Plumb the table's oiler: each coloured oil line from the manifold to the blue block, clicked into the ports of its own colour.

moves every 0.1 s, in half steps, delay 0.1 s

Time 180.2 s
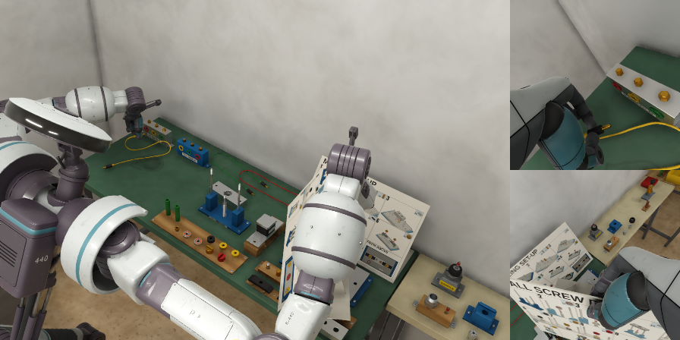C539 R566718490464575555586550488000t521550652i529566653m506567654e522729376 L385821685509599486562483424000t523456632i527430635m509444579e293754617

L516530523498438501500e570524518
L518530526498460501500
L519528528498482501500
L516524523501494502500
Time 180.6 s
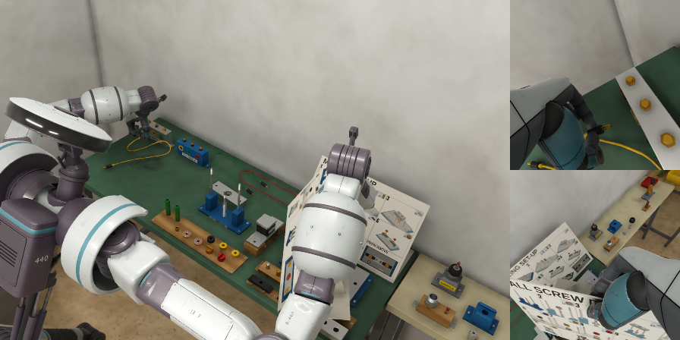C539 R566718490464575555586550488000t521550652i529566653m506567654e522729376 L389826691515598489586482452000t524456632i527430635m509444579e307759621

L515514519
L510506510
hold
hold
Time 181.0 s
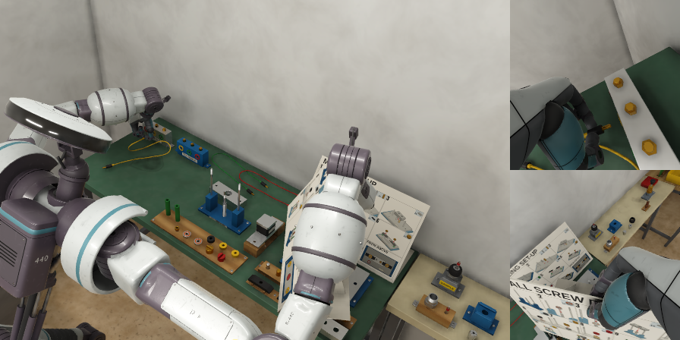C539 R566718490464575555586550488000t521550652i529566653m506567654e522729376 L392829694514598489587482453000t524456632i527430635m509444579e313761622

Li505521486
hold
L503504508500498500500
L508508516498496501500
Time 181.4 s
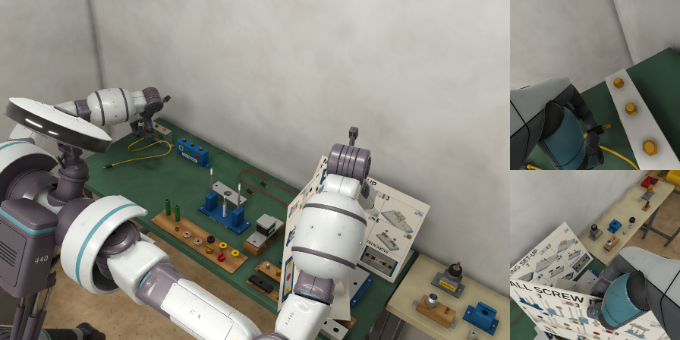C539 R566718490464575555586550488000t521550652i529566653m506567654e522729376 L391829694514598490587483453000t524456632i527430635m509444579e313761622

L512506518
L513502515
L509500513
L507500510
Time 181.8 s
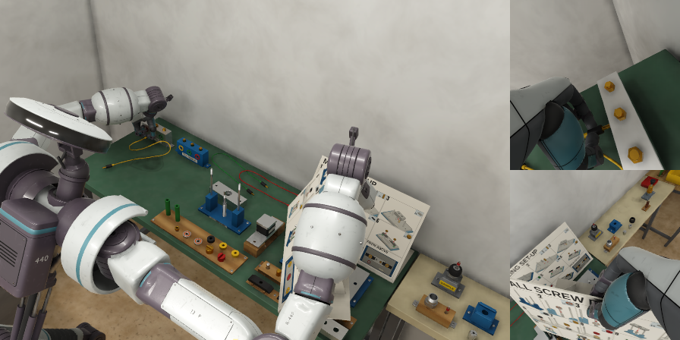C539 R566718490464575555586550488000t521550652i529566653m506567654e522729376 L394830698514598489587483455000t524456632i527430635m509444579e317761623

L507500507
L507500507
hold
hold
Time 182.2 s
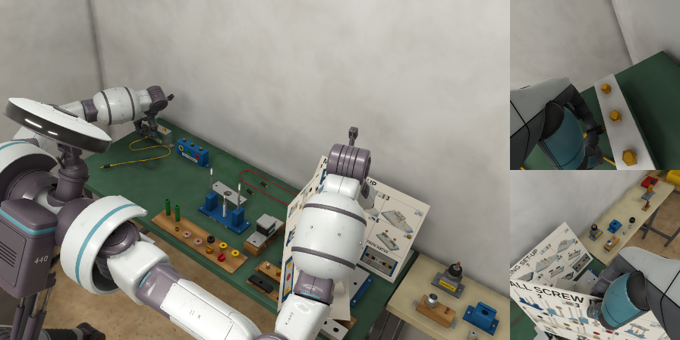C539 R565718490464575555586550488000t521550652i529566653m506567654e522729376 L394830699514598489588483455000t523456632i527430635m509444579e320762623

L503500505
hold
hold
L502500499
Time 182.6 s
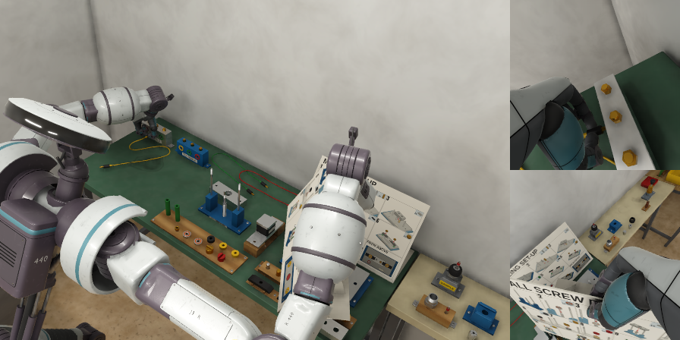C539 R565718490464575555586550488000t521550652i529566653m506567654e522729376 L394830699514598489588483455000t523456632i527430635m509444579e319762623

L497500495
L493500490
L489500488500500500500
hold
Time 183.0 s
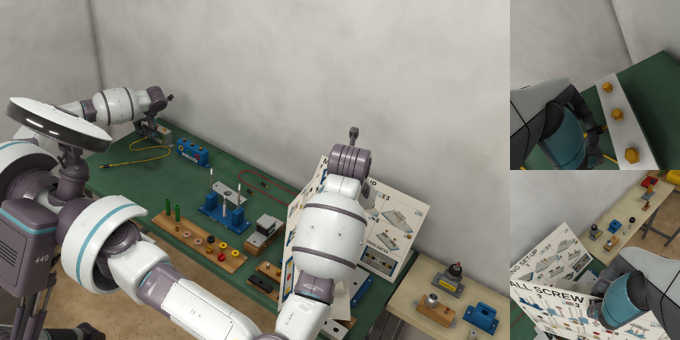C539 R566718490464575555586550488000t521550652i529566653m506567654e522729376 L394830698514598489587483455000t523456632i527430635m509444579e318762623

hold
L500500500t506481492i505521485
hold
hold
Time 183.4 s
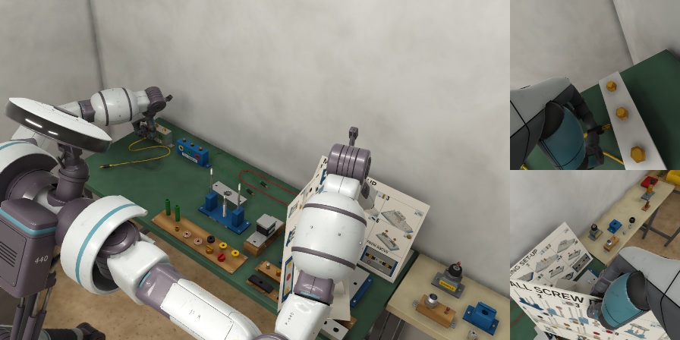C539 R566718490464575555586550488000t521550652i529566653m506567654e522729376 L393830697514598490587483455000t524456632i527430635m509444579e317762623

L501504502
L502506503497498499500
L503506505
L504502507500498500500
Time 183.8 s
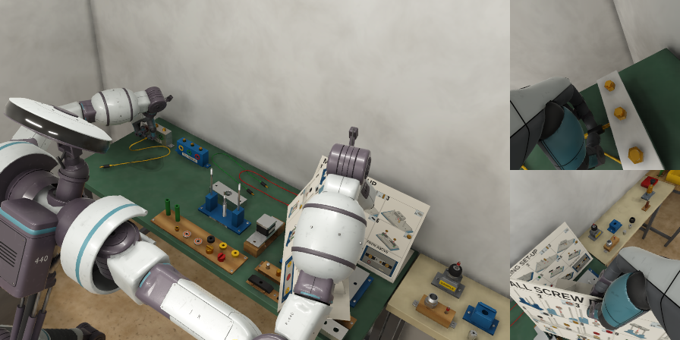C539 R565718490464575555586550488000t521550652i529566653m506567654e522729376 L393831697514598488588482456000t525456633i527430635m509444579e318762623

L504500507
L504498507e508492504
L507498510
L508500512
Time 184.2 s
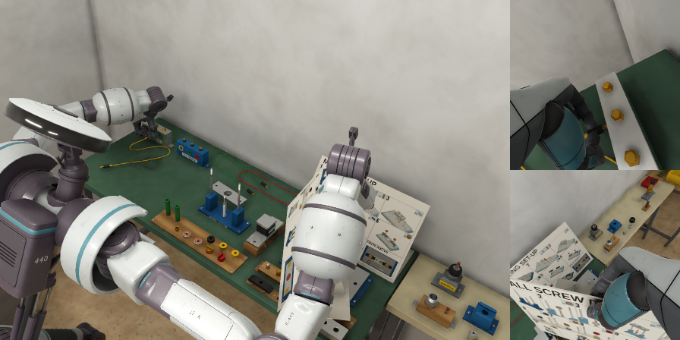C539 R565718490464575555586550488000t521550652i529566653m506567654e522730376 L394831698514598489588482456000t524456633i527430635m509444579e319762623

L510500510
hold
Lt504479488i504520487
hold
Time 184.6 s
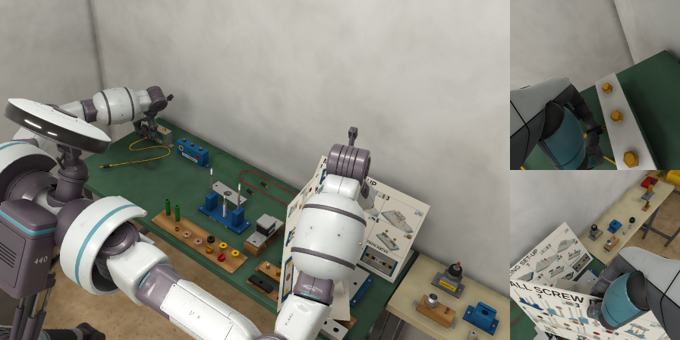C539 R565718489464575555586550489000t521550652i529566653m506567654e522730376 L394831699514598489588482456000t523456632i527430635m509444579e320762624

L508502509
hold
L507500503
L503500498
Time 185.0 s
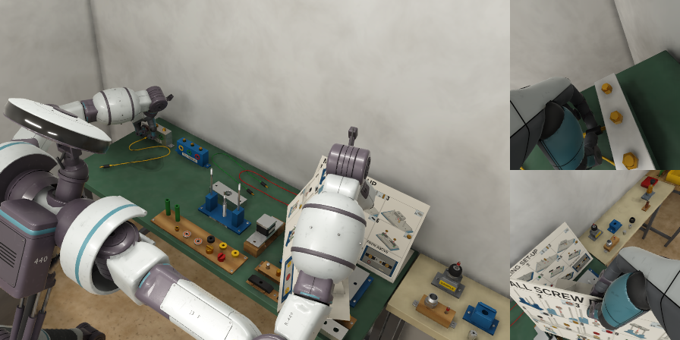C539 R565718489464575555586550488000t521550652i529566653m506567654e522730376 L394831699514598489588482456000t522455632i528430635m509444579e320762624

L498500494
L490500490
L490498490
hold
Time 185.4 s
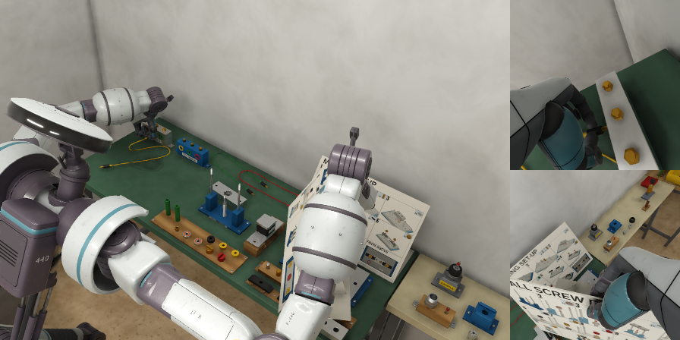C539 R566718490464575555586550488000t521550652i529566653m506567654e522730376 L394831698514598489588482456000t522455632i528430635m509444579e318762623

hold
hold
L505496504498492501500
L506490505498486501500
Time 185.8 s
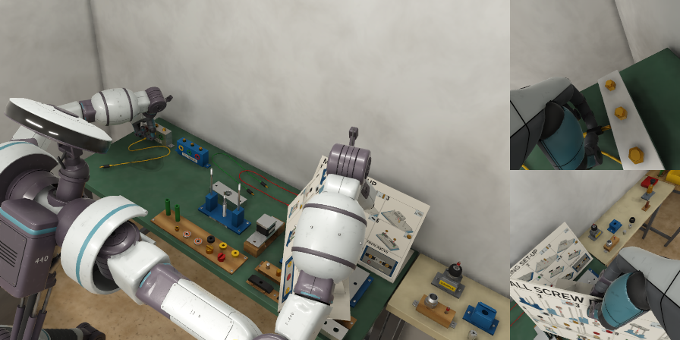C539 R566718490464575555586550488000t521550652i529566653m506567654e522730376 L393831697514598489588482456000t522455632i528430635m509444579e317762623

L508490504498488501500
L503496505
L504500507
L506500508
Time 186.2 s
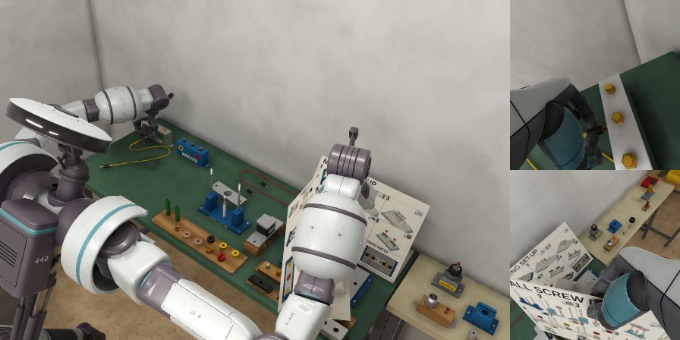C539 R566718490464575555586550488000t521550652i529566653m506567654e522730376 L394829698514598489591483463000t522455632i528430635m509444579e321762624

L507500507
L507500507
L504500507
hold
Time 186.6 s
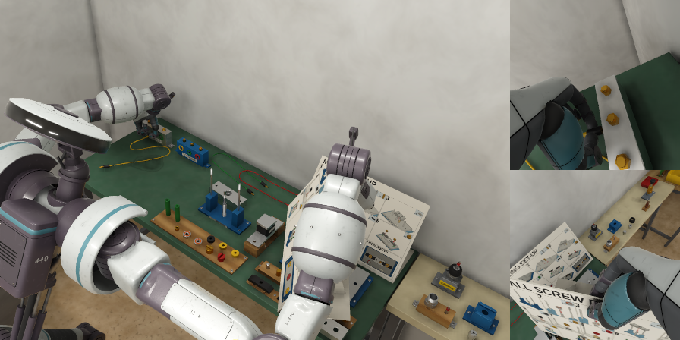C539 R566718490464575555586550488000t521550652i529566653m506567654e522730376 L396829699514598489591483462000t522455632i528430635m509444579e323762624

hold
hold
L506500508t506477487i504523485
L511502512t506476486i504523484
L516502516t507476486
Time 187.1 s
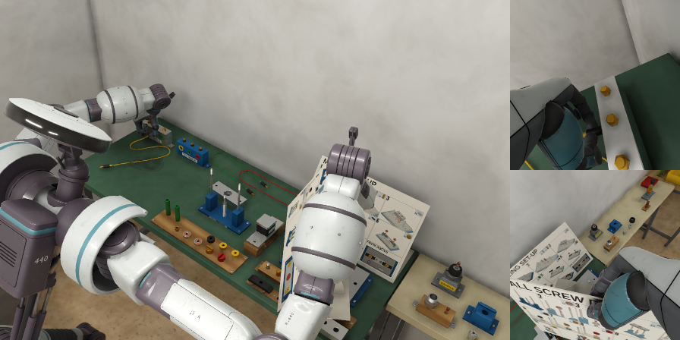C539 R565718490464575555586550488000t521550652i529566653m506567654e522730376 L396829700514598489591483462000t521455632i528430635m509444579e324762624

Ri499471484 L518502517i505524484
L522500519
L522500519
Ri498472485
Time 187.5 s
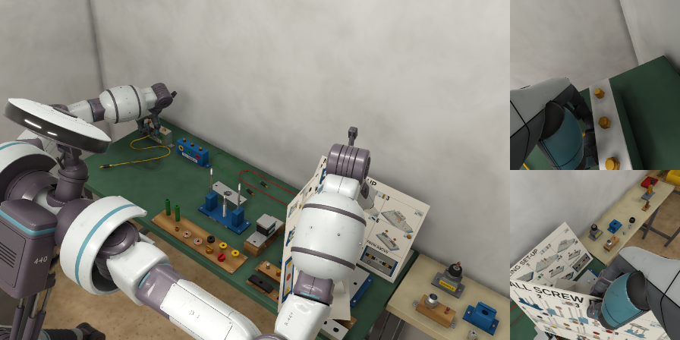C539 R565718489464575555586549489000t522550652i530566653m506567654e522730376 L398830702514598489591483463000t519454631i527429635m509444579e328762625

L515500512
hold
hold
L505500504t506488494i503513492
L498500497t501500500i500501500e488492501
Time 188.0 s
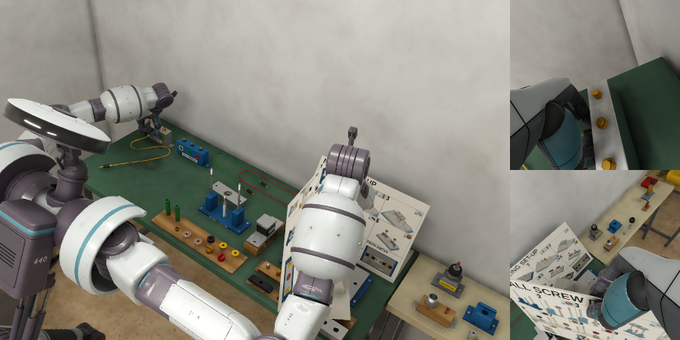C539 R565717489464575555586549489000t522550653i530566653m506567654e522730376 L398830703514598490591483463000t517453631i527429635m509444579e328762625

L498500497t500501500i499500500
L499502498i499500500
Lt500500499i500500499
L501498497t500501499i500500499
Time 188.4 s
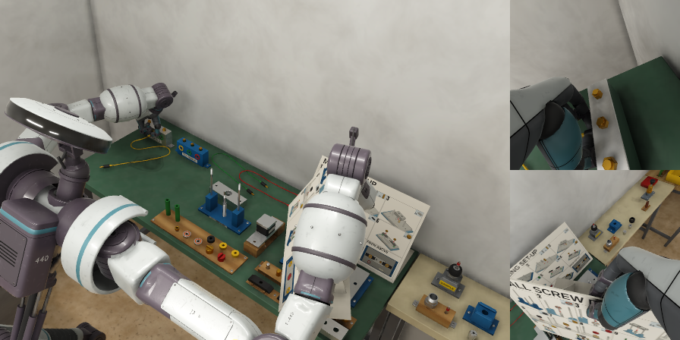C539 R566718490464575555586550488000t522550653i530566653m506567654e522730376 L398830703514598489591483463000t517455631i527427636m509444579e327761625

L499486496t501505500i500496499m500500501
L499472488500502500500t504510501i499491499m500501506
L508452468501508502500t506509502i499489500m500502509
L523442445501516502500t505505502i499494501m500501509
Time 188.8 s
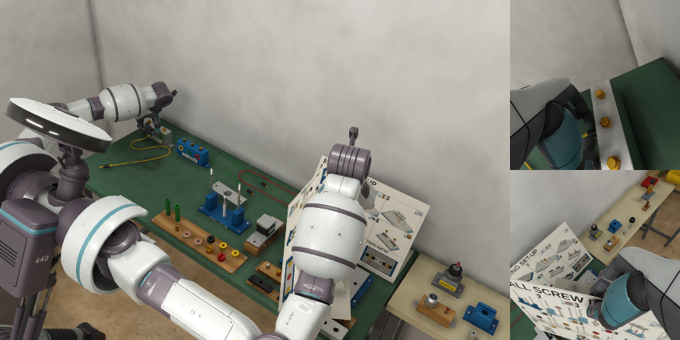C539 R566718490464575555586550488000t522550653i530566653m506567654e522730376 L398827701514598489591483462006t518461631i527423635m509445581e326760625

L548444424502534503500t503501501i500499500m500500507e476480500
L570456411502550503500i500502500e487482502
L586470406502558503500t501500500m500500503e502486503
Rt509540479i498473485 L591480407504556502500e514494503
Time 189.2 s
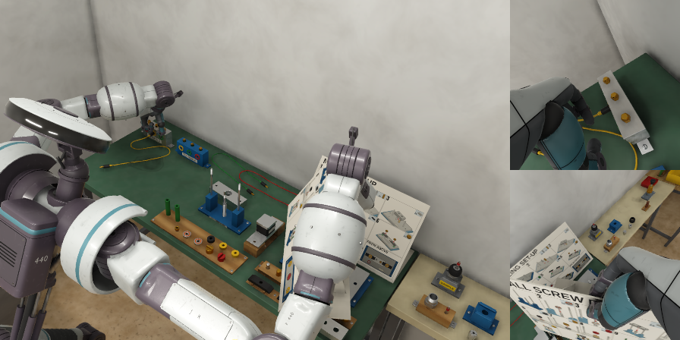C539 R565718490464575555586550488000t522550653i530566653m506567654e522730376 L406816687510599489580485442013t523465633i526417635m509446591e321757625

L598486412504554502500e527496504
L601490414504552502500e539498505
L604492418503550501500e549500505
L606492421503548501500e554500505
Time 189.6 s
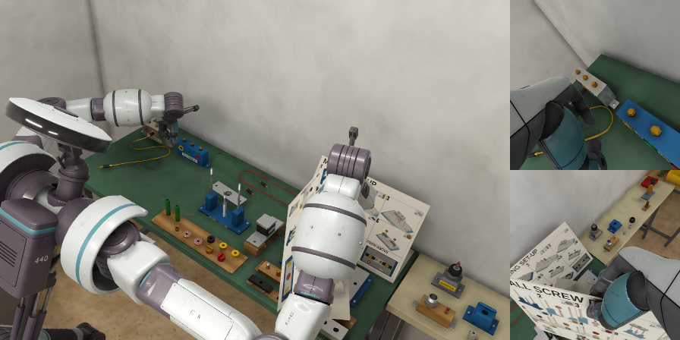C539 R565718490464575555586550488000t522550653i530566653m506567654e522730376 L426813669503599489553489416013t524465633i526418635m509446593e326756626

L608496424504544499500e563500503
L609496426504542499500e570502501
L610496428503540498500e571500498
L612500429502538499500e574502496
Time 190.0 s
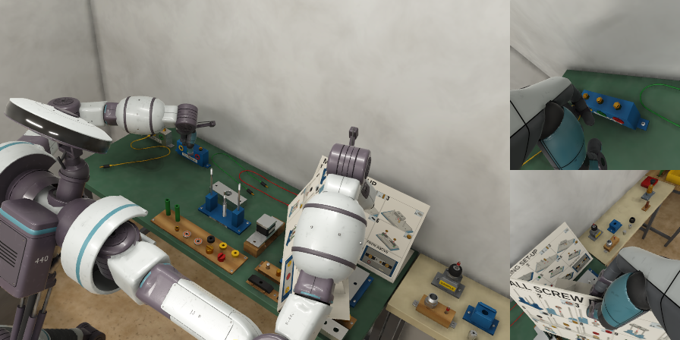C539 R566718490464575555586550488000t522550653i530566653m506567654e522730376 L448812654499600492523493403013t524465633i526418635m509446593e339756627

L613500431503536498500e582502493
L615500434503536498500e583502490
L614500437503534498500e585500486
L614502440502532496500e587500482
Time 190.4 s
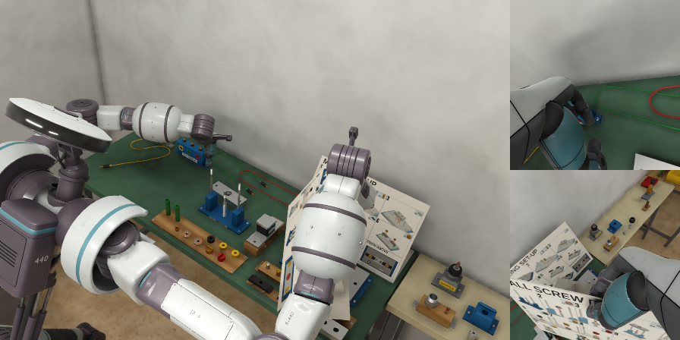C539 R566718490464575555586550488000t522550653i530566653m506567654e522730376 L472812640498600495496495400013t524465633i526418635m509446593e356756625

L615504439502532496500e586502478
L617504440502530496500e589502474
L616506443502528496500e591502470
L618506446502526496500e592502464
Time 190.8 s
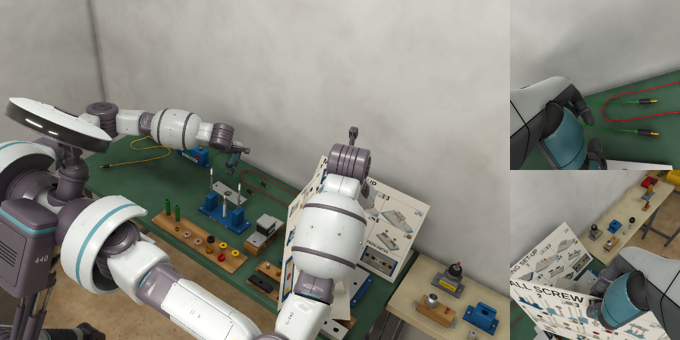C539 R566718490464575555586550488000t522550653i530566653m506567654e522730376 L496812627497600497473496404013t524465633i526418635m509446593e375756621

L619508448502526496500e593502459
L619508448502524496500e594502453
L619510451502522496500e592502447
L618512454502520496500e592502440
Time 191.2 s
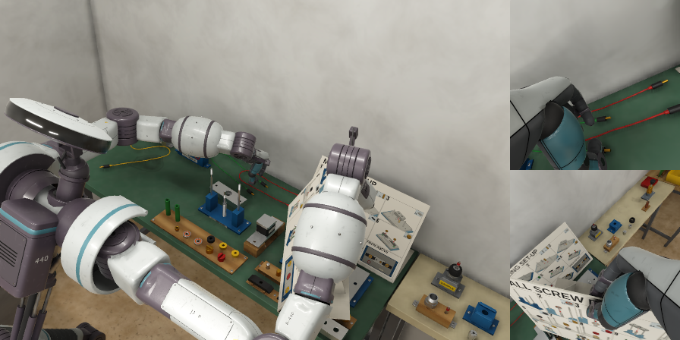C539 R566718490464575555586550488000t522550653i530566653m506567654e522730376 L521814616498600498456497410013t524465633i526418635m509446593e395756613

L612516458502516496500e587506436
L598520463502512496500e578506437
R500498500501500502500 L571520476502508496500
L541516489
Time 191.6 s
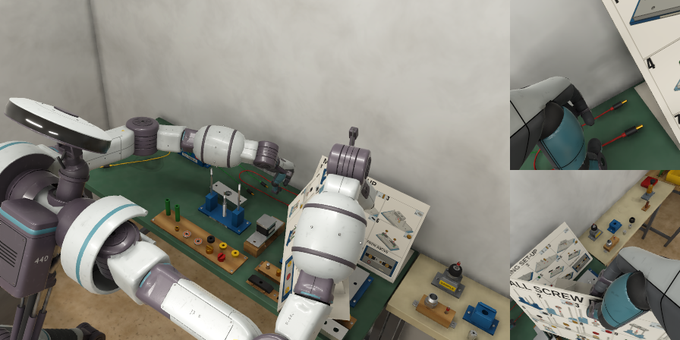C539 R566718490464575555586550488000t522550653i530566653m506567654e522730376 L544817607498600499445498416013t524465633i526418635m509446593e414756600

L516512499
hold
hold
hold
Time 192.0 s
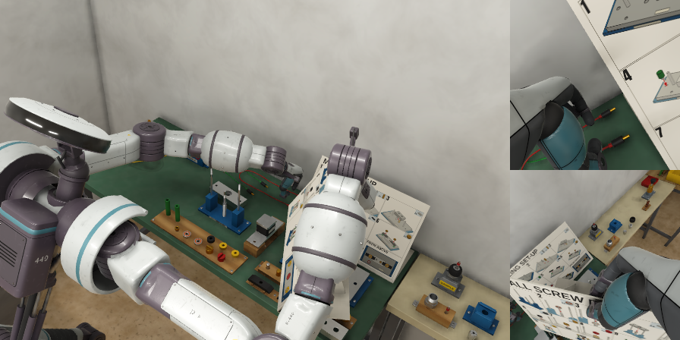C539 R566718490464575556586550489000t522550653i530566653m506567654e522729376 L550819606499600500444500417013t524465633i526418635m509446593e419757595

hold
Le502472506
L499500498e504444509
Le510426508
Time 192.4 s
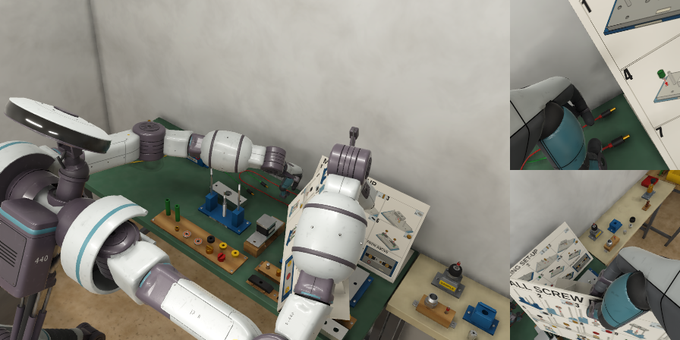C539 R566718490464575556586550488000t522550653i530566653m506567654e522729376 L550820606500600500444500417013t524465633i526418635m509446593e419755596

Le511426502
Le512424497
Le518428490
Le515432487
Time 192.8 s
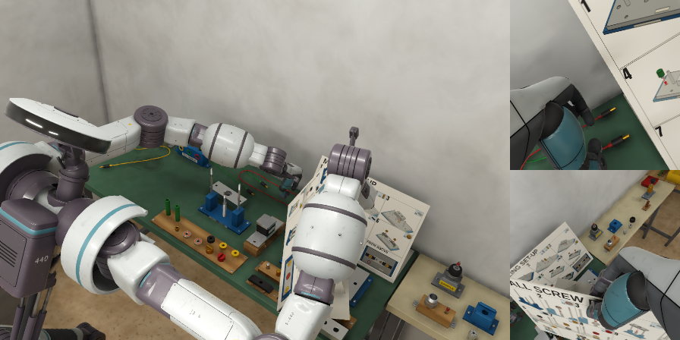C539 R566718490464575556586550489000t522550653i530566653m506567654e522730376 L549820606500600500444500417013t524465633i526418635m509446593e421740596

Le519436482
Le520432477
L500498500e521432471
Le524438467
